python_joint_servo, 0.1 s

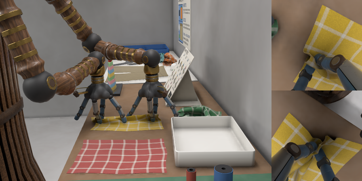R joints 17 16 -90 98 16 -98 -4, 338 160 22, 0 0 -100, 20 98 0, 0, tips 0 -13 181, 124 0 174, 0 5 181, -116 0 177. L joints 54 37 -97 93 36 -88 119, 587 163 20, 0 0 -100, -26 -97 0, 0, tips 0 6 179, 116 0 177, 0 -12 179, -124 0 174. Torso joints 538. Base. Camera 589 -1220 522, -5 97 -26, 100 5 -4
right.servo_j([0.301, 0.284, -1.563, 1.716, 0.281, -1.707, -0.065])
right.gripper.move(0.000)
right.move_thumb(0.000, -0.013, 0.181)
right.move_index(0.124, 0.000, 0.174)
right.move_middle(0.000, 0.005, 0.181)
right.move_ring(-0.116, 0.000, 0.177)
left.servo_j([0.935, 0.643, -1.699, 1.617, 0.632, -1.529, 2.079])
left.gripper.move(0.000)
left.move_thumb(0.000, 0.006, 0.179)
left.move_index(0.116, 0.000, 0.177)
left.move_middle(0.000, -0.012, 0.179)
left.move_ring(-0.124, 0.000, 0.174)
torso.move(0.538)
base.move(0.000, 0.000, 0.000)

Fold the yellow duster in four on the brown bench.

right.servo_j([0.297, 0.286, -1.557, 1.735, 0.283, -1.729, -0.060])
right.move_thumb(0.000, 0.017, 0.162)
right.move_index(0.129, 0.000, 0.171)
right.move_middle(0.000, -0.034, 0.152)
left.servo_j([0.939, 0.647, -1.693, 1.641, 0.635, -1.551, 2.083])
left.move_thumb(0.000, -0.020, 0.161)
left.move_index(0.115, 0.000, 0.177)
left.move_middle(0.000, 0.022, 0.153)
left.move_ring(-0.130, 0.000, 0.170)
